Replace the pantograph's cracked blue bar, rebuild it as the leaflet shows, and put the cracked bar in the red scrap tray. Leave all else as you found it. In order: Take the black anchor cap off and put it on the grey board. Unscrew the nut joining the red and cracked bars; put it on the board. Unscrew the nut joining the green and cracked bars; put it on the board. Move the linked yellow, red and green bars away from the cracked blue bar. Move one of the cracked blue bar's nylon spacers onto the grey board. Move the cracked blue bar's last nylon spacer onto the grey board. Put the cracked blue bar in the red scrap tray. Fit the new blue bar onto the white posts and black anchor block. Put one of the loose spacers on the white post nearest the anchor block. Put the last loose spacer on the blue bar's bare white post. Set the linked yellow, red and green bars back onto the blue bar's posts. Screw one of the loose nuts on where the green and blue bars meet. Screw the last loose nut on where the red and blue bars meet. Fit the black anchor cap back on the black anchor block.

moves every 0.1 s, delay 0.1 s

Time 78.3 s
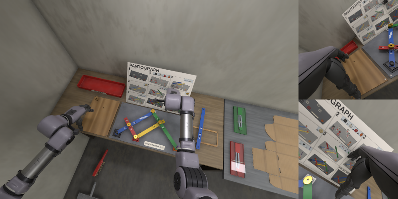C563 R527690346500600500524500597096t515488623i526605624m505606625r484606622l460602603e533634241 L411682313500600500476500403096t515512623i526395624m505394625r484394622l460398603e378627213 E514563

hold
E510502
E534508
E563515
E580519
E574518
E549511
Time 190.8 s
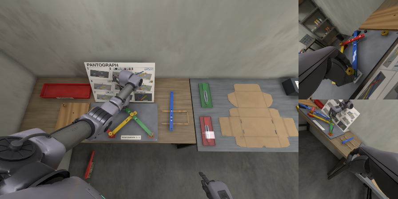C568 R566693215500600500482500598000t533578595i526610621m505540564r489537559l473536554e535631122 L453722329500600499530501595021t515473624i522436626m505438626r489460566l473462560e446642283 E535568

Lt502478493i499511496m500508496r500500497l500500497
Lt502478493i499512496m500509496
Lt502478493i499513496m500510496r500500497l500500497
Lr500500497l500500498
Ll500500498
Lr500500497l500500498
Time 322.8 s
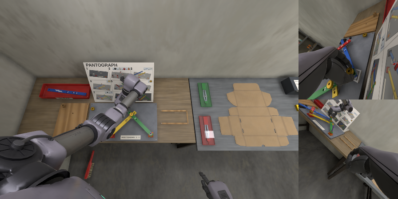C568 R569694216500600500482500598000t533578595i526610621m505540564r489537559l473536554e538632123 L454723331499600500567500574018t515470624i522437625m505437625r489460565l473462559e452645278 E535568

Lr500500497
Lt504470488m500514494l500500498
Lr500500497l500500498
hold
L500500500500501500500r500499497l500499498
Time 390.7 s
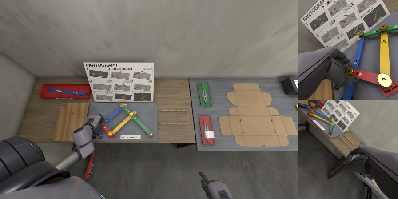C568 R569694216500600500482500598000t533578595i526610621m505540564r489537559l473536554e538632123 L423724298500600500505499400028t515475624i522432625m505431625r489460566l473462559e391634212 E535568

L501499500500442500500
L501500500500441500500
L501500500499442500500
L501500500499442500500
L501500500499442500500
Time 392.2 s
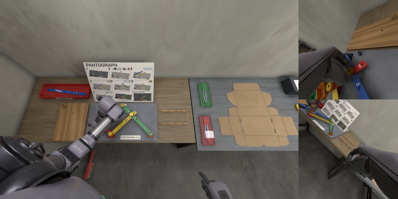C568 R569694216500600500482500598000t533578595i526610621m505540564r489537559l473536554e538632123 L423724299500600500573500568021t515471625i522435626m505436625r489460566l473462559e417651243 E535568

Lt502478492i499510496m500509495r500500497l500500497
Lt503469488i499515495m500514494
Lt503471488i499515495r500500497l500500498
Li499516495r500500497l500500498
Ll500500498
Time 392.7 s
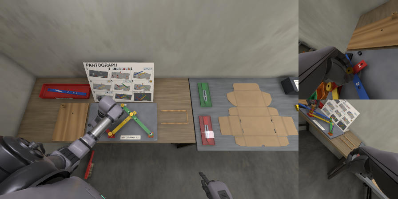C568 R569694216500600500482500598000t533578595i526610621m505540564r489537559l473536554e538632123 L423724299500600500573500568017t515469624i522436625m505437625r489460562l473462556e417651243 E535568

Lr500500497l500500498
hold
L500500500500505500500m500514494r500499497l500499498
L500500500500516500500
L500500499501531500500
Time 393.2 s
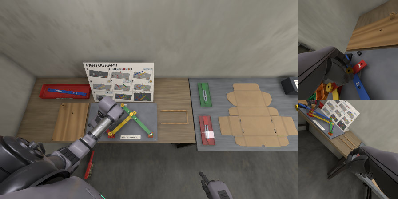C568 R569694216500600500482500598000t533578595i526610621m505540564r489537559l473536554e538632123 L423724299500600500577500564017t515468624i522436625m505437625r488459558l473462553e417652243 E535568

L500501499501545500500t503473489r500499498l500499498
L500501499501554500500
L500500499501559500500
L499500500501559500500
L499501500501559500500
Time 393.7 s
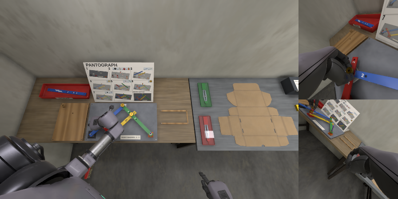C568 R569694216500600500482500598000t533578595i526610621m505540564r489537559l473536554e538632123 L423724299501600500596499473017t515469624i522436625m505437625r488458556l472461551e416649221 E535568

L499500500501560500500
L499500500501560500500
L499501500501560500500
L499501500501561499500
L499500500500556499500
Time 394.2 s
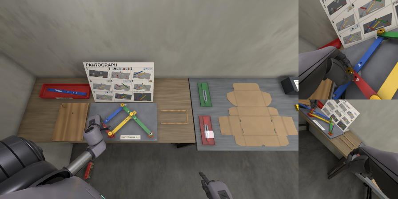C568 R569694216500600500482500598000t533578595i526610621m505540564r489537559l473536554e538632123 L423724298499600500533500406017t515469624i522437625m505438625r488458556l472461551e401639211 E535568

L499500501500547499500
L500500501500542499500
L500500501500538499500
L499501501500536499500
L499501501500535499500
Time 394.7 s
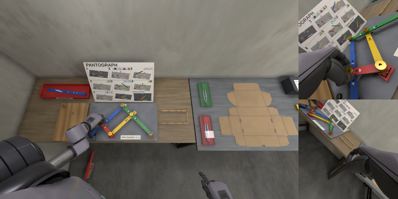C568 R569694216500600500482500598000t533578595i526610621m505540564r489537559l473536554e538632123 L423724298500600501451500413017t515469624i522437625m505438625r488458556l472461551e381629219 E535568

L500500501499535500500
L500500500499536500500
L500501500499538500500
L500500500499538499500
L501500500499536499500
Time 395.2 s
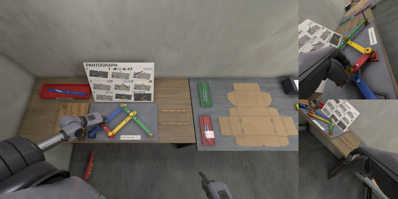C568 R569694216500600500482500598000t533578595i526610621m505540564r489537559l473536554e538632123 L422724298499600501411500454017t515469624i522437625m505438625r488458556l472461551e371623233 E535568

L501500500499532499500
L501500500499524499500
L501500500499516499500
L501500500499511500500
L501500500499510500500
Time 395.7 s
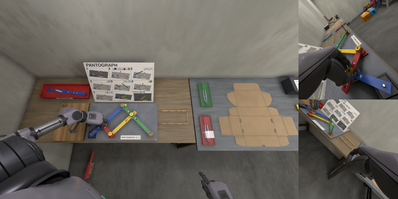C568 R569694216500600500482500598000t533578595i526610621m505540564r489537559l473536554e538632123 L422724298501600501400501495017t515469624i522437625m505438625r488458556l472461551e369620248 E535568

L501500500499510500500
L501500500499510500500
L501500500500516500500
L501500500500524500500
L501500500500528500500
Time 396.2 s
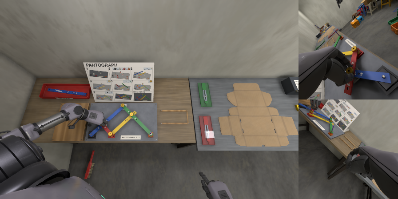C568 R569694216500600500482500598000t533578595i526610621m505540564r489537559l473536554e538632123 L422724298500600501402500519017t515469624i522437625m505438625r488458556l472461551e371622251 E535568

L501500500500529500500
L501500500500530500500
L501500500499530500500
L501500500499530501500
L501500500500530501500
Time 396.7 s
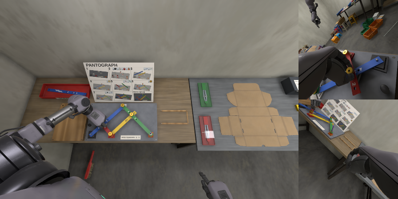C568 R569694216500600500482500598000t533578595i526610621m505540564r489537559l473536554e538632123 L422724298501600500424500565017t516469624i522436625m505438625r488458556l472461551e378629256 E535568

L501500500500530500500
L501500500500529500500
L501500500500530501500t500472488m500511495r500499500l500499500
L500500500500499500500
hold
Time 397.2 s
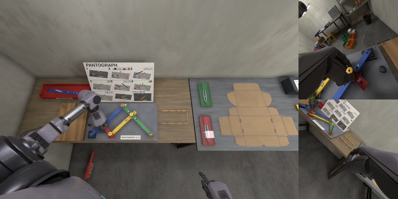C568 R569694216500600500482500598000t533578595i526610621m505540564r489537559l473536554e538632123 L423724299501600501464500593017t517469624i522436625m505439624r488458556l472460551e390639257 E535568

hold
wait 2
Lt502475491i499514495
Lt501488497i500507498m500505498
Lt500501500i500499500m500500501
L501500500m500499500
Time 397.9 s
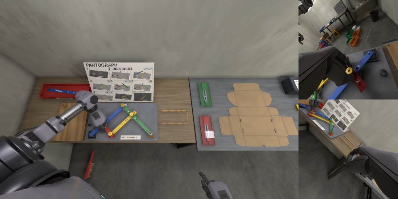C568 R569694216500600500482500598000t533578595i526610621m505540564r489537559l473536554e538632123 L422724298501600500451500587018t515470624i522436625m505437625r488457556l472460551e387636257 E535568

Li500499500
Lt500500499i500499500m500499500
Lt500501500i500498500m500498500
Lt500505500i501495500m500494500r500501502l500501501
Lt500507500i501495500m500493500r500501505l500501504
Lt500505500m500495500r500503506l501502505
Lr500502506l501502506
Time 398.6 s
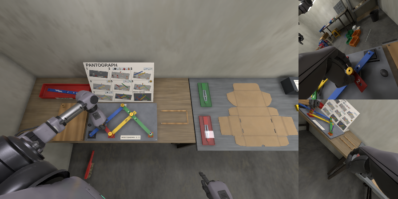C568 R569694216500600500482500598000t533578595i526610621m505540564r489537559l473536554e538632123 L423724298501600501452500587031t515476624i523430626m505431625r488458558l472461552e387637257 E535568

Lr500501505l500501504
Ll500500503
L500494500r500500502
L500485500i500501500m500501500
L497479500i500502500
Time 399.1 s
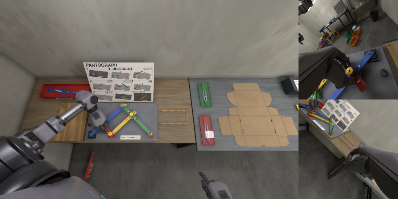C568 R569694216500600500482500598000t533578595i526610621m505540564r489537559l473536554e538632123 L423723298501600501452500587035t515478624i523429626m505429625r489460565l473462559e387636257 E535568

L493480500t501494499i500504499m500503499r500500499l500500499
L480486499t500499501i500500499m500501500r500500501l500500501
L464495499t500500501i500498500m500499500r500500501l500500501
L453502498i500498501
L454507499499500501500m500499500
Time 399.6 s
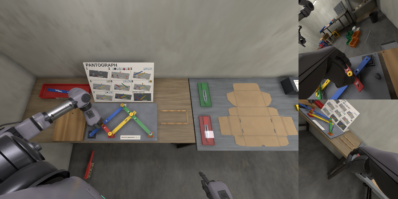C568 R569694216500600500482500598000t533578595i526610621m505540564r489537559l473536554e538632123 L412716298501600501452500587032t515477625i523429625m505430625r489460566l473462560e373622261 E535568

L468512499
L483518499
L494516499
L499509500
L499502500
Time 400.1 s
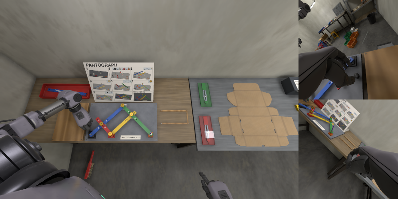C568 R569694216500600500482500598000t533578595i526610621m505540564r489537559l473536554e538632123 L401722297501600500452501587033t515477625i523429626m505429625r489460566l473462560e374623261 E535568

hold
hold
hold
hold
L499511501
